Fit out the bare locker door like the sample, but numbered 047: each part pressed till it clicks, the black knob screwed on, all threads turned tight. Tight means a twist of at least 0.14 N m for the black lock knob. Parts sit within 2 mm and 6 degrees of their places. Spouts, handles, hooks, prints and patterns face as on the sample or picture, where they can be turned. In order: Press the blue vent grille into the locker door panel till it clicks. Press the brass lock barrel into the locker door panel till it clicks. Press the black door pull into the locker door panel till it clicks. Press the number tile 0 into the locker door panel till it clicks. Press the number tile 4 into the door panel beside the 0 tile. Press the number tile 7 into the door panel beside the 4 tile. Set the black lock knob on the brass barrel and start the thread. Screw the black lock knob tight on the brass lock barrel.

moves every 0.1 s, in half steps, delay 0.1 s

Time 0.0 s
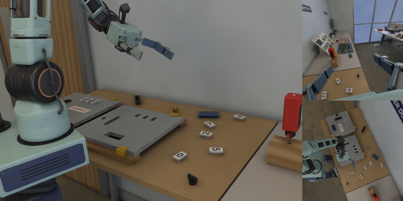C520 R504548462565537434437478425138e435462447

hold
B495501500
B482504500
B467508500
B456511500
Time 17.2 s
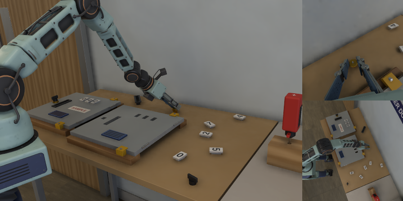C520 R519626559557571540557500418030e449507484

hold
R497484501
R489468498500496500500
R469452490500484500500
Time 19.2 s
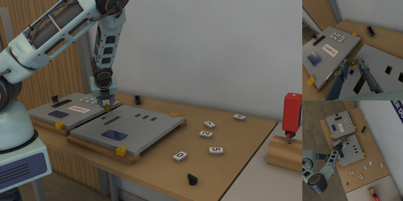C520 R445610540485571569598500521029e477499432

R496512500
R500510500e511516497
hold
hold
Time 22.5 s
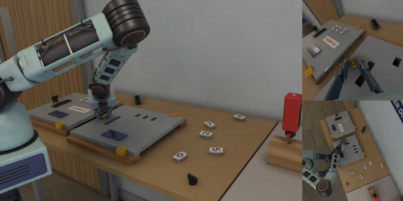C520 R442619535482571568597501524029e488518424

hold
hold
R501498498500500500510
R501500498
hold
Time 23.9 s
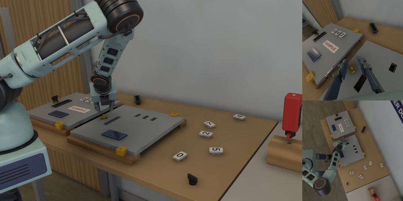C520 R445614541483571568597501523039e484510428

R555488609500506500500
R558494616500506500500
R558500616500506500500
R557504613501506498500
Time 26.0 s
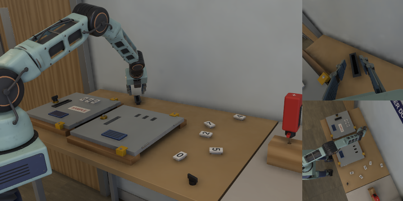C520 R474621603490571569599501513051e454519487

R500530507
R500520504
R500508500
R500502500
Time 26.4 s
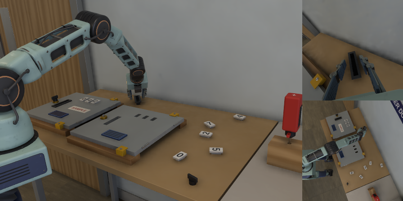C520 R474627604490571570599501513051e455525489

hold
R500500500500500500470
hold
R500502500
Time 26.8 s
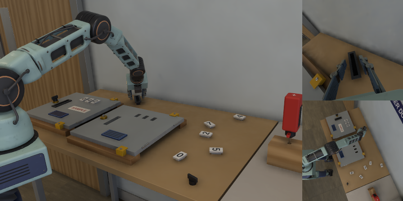C520 R474627604490571570599501513045e455526489

R500502500
hold
hold
hold
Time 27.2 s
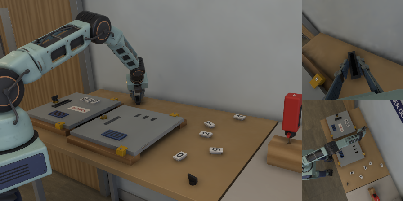C520 R474627604490571570599501513030e455526489

hold
R498486499
R497470493500502500500
R494454472500510500500
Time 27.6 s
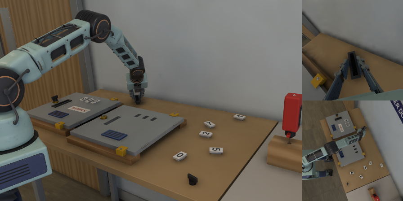C520 R474624604491571570599501512030e454523488

R487448445500518500500
R479450419500524500500
R473462399497528501500
R468472388497532501500e579468384
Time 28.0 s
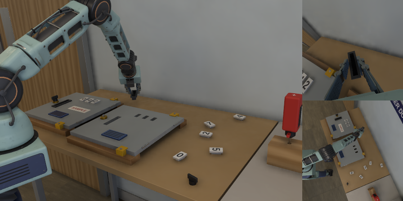C520 R470614588504571570600500495030e462507472

R469476387499532502500e567484396
R467478393502532501500e542484418
R467484393501534503500
R467490390499534502500
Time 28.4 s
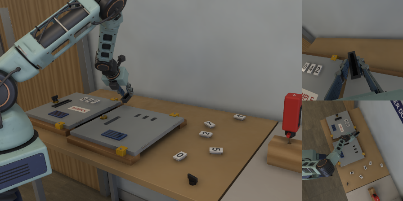C520 R464609566518571568597500474030e472504456

R470496392500534500500
R472500400500532500500
R475504412499528502500e496490491
R478510425499524502500e498498499
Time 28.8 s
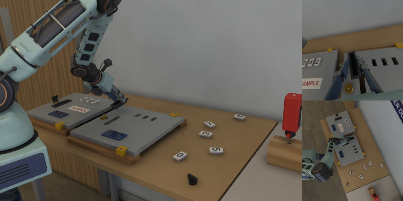C520 R457608544534571562588500452030e472499448

R484514443499520502500e500506507
R489516465499514502500
R494518480
R498518492500502500500
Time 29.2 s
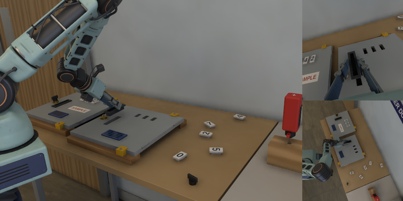C520 R454610533541571557581500441030e472499448

R498516499
R501510503
hold
R500502500
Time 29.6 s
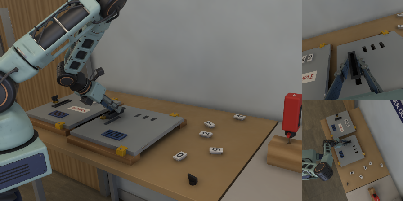C520 R454613532541571557581500441030e473502450

hold
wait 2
R494502491
R487504483
R487506480
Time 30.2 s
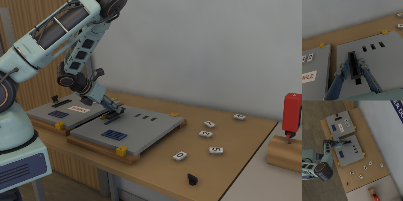C520 R454613531541571557581500441030e474502450

R489506484
R493506489
R495508492
R498512496
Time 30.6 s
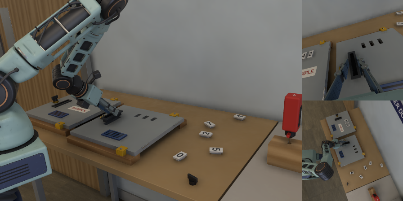C520 R451615528541571557581500441030e474503451

R498514499
R500516500
R500516500
R500512500
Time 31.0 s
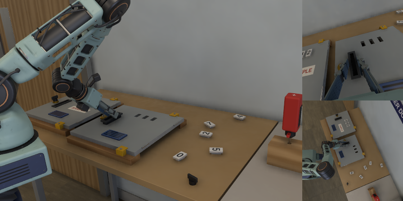C520 R451618527541571557581500441030e475507453

hold
hold
R500506500
R500512500
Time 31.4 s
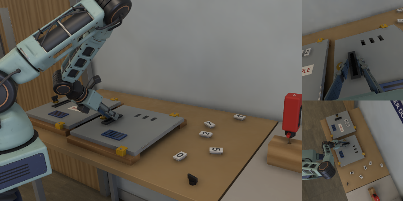C520 R451619527541571557581500441030e475507453

R500516500
R500522500e509524508
R500528500e509526508
R500532500e505526510
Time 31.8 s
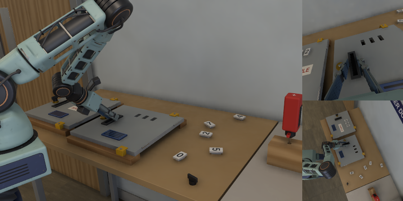C520 R451620527542570558581500441030e476510455

R500534500e507522507
hold
hold
hold
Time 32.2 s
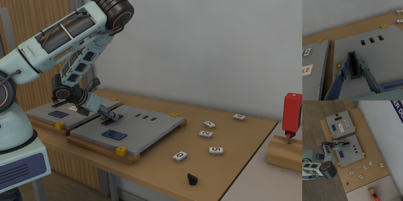C520 R451620527543569559581500441030e477511455

R500520500
R500510500
R500504500
R499498502
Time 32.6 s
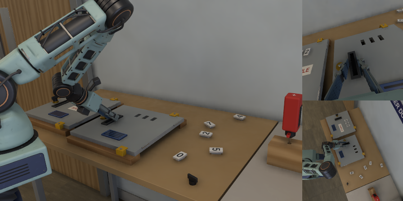C520 R451620527542570558581500441030e476510454

R499496502
hold
hold
R498498499500500500510
R498500499
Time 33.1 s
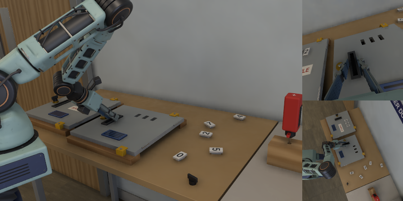C520 R451620527541571557581500441030e476508454

hold
hold
hold
hold
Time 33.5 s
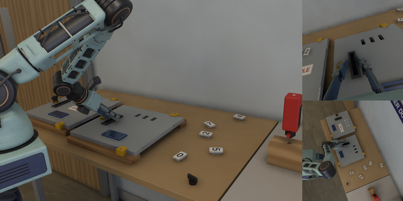C520 R451620527541571557581500441040e476508454

hold
R502488504
R510474504
R537468490497502501500e497460448
R568472469495504504505e499454417
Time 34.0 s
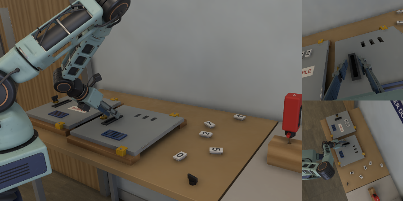C520 R453616528541572557581500441040e475505452

R591478448495506504500e500452397
R596486432495506504500e496456392
R592494423494504506500e488460394
R592496416494504506500e479464400
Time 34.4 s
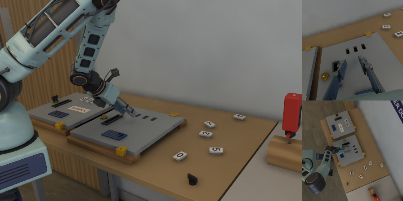C520 R472612516541575552578500438046e474496432

R590498412495506504500e475470407
R589500409493506503500e472474417
R583502408493506503500e469476429
R582504405495506504500e468478438
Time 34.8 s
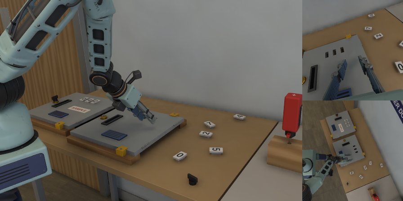C520 R493612495540579547576501435045e467487408

R577506402494506506500e471486440
R573508401492506505500e477494441
R561508409495506504500e482498453
R553510415495506504500e484500462
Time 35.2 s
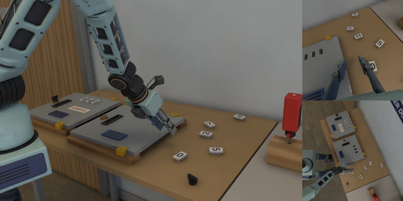C520 R508614474538582542573501432045e462486395

R538514427495504504500e489502472
R525516440496504502500e494502480
R508516460e498504485
R497512479497502501500e501508487
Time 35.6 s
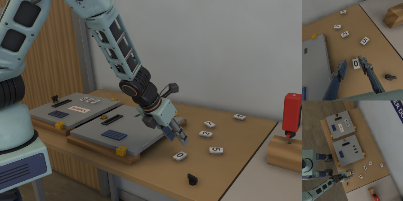C520 R514617461538584540571501430045e460486390

R496508491e501504494
Re502500501
hold
hold
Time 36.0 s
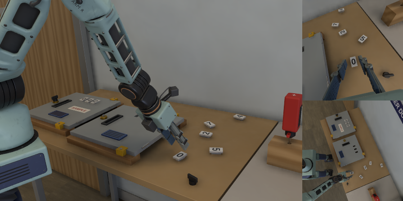C520 R514618460538584539571501429045e461487389

hold
R504512505
R506524509
R508536510
R506540509
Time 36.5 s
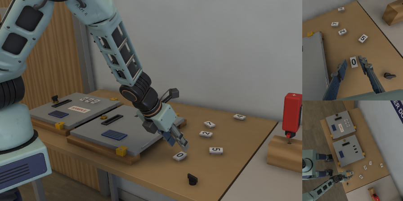C520 R514620461537584539571501429045e463490389

R504534505
R502522501e517530484
R500510500
hold
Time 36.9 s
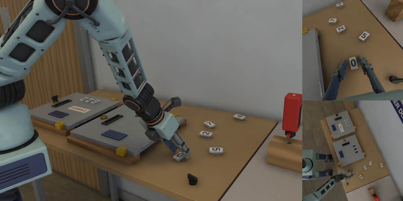C520 R515627462537584539571501430045e469498386

hold
R500500500500500500470
hold
hold
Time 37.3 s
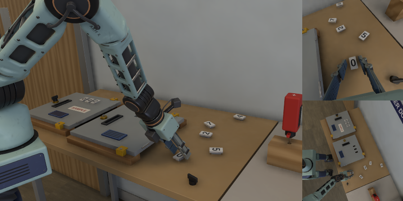C520 R515628462538584539571501429042e469498385

hold
hold
hold
hold
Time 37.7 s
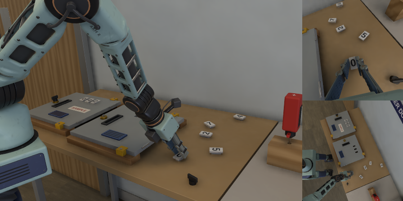C520 R515628462538584539571501429025e469498385

hold
hold
hold
R498484503
R494466510
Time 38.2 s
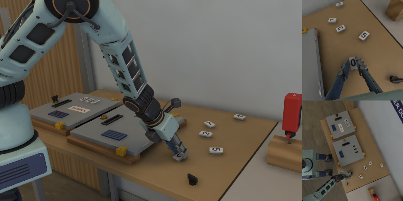C520 R515627462538584539571501429024e469498385

R478452536500498500500
R459450566500496500500
R444456590500494500500
R433466604500492500500
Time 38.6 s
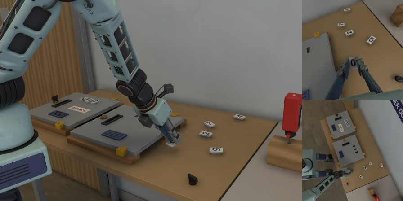C520 R507616475537584540573501431024e464487397

R431476612500492500500
R430482614500492500500
R430488614502492501500
R430490610502492501500
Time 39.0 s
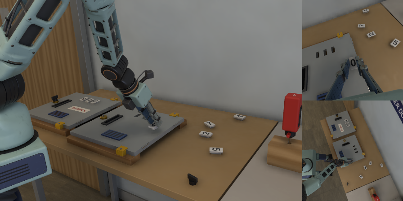C520 R494612496535584541576500435024e465484411

R433494604500492500500e509510581
R436498599500492500500e508516578
R451502580e508518564
R461502563502496501500e506516551
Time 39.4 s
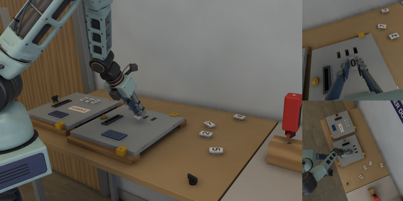C520 R479612519533585542579500439024e466487432

R471504543e507516535
R484508526500498500500e508514521
R493510512
R498512503
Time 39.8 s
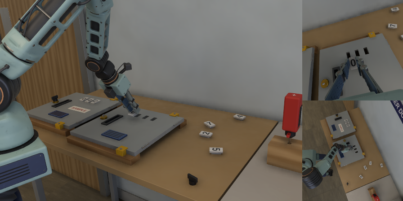C520 R475613526532585543580500441024e467489437

R500508500
R502504501
hold
hold
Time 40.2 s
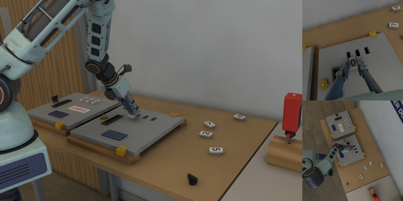C520 R475615526532585543580500441024e469491438

hold
R503502511
R507504523
R508506533
R508504536
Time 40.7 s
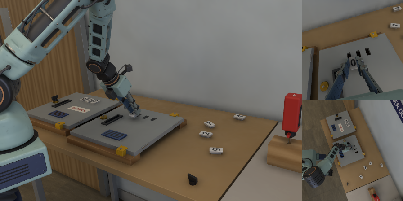C520 R475615529532585543580500441024e469492440

R508504533
R508504526
R506504518
R504504509
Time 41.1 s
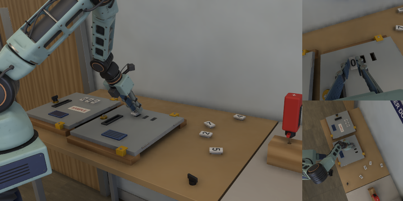C520 R477616536532585543580500441024e470495446

R501508503
R499514502
R500516500
R500516500
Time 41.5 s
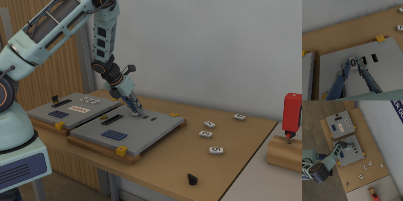C520 R477618537532585543580500441024e471496447

R500510500
hold
hold
R500512500
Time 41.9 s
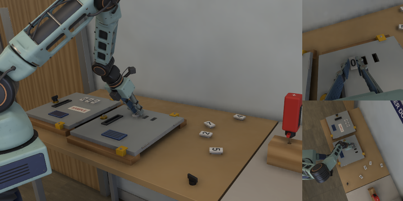C520 R477620537532584543581500441024e471498447

R500520500
R500528500
R500534500e518528504
R500536500
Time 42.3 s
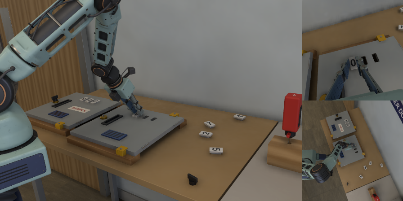C520 R477620537533584544581500441024e472498447

hold
hold
R500522500
R500510500
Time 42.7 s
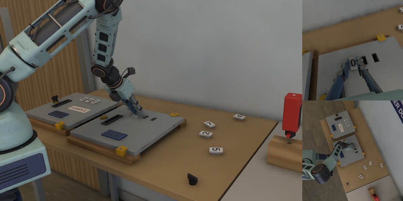C520 R477620537533583544581500441024e473499447

R499502502
R499498502
R499496502
hold
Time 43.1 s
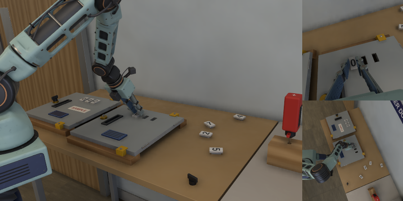C520 R478620537532584543580500441024e472498447

hold
R500498500500500500510
R500500500500500500509
hold
hold
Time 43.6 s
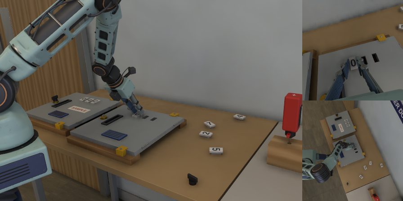C520 R477620537532584543581500441030e472498447

hold
hold
hold
hold
R503486499
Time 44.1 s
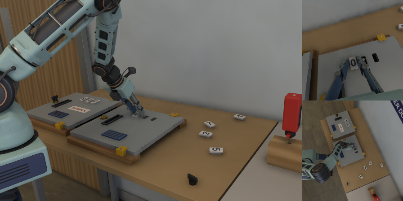C520 R478620537532584543580500441034e472498447

R513472498
R547468496504502498500
R585474492507504497530e508494465
R615482489508506495500e518506459
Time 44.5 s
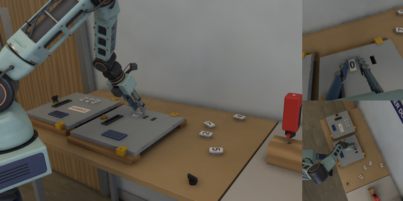C520 R484615536533583544580500440034e471494442

R623490487509506494500e522516464
R628494487508506491500e525522471
R631496487508506491500e527528475
R626500486509508494500e527532479
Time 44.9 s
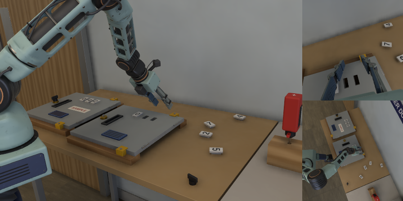C520 R511613534539579547577500436064e476498436

R628500487509508494500e528536482
R631502487508506491500
R628504487508506491500
R628506487510508492500
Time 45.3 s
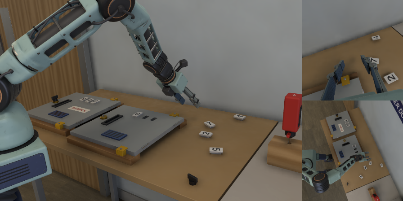C520 R535613532544575549574500433064e480504434

R627508489510508492500
R620512489507506493500
R607514491507506493500
R586512497506506494500
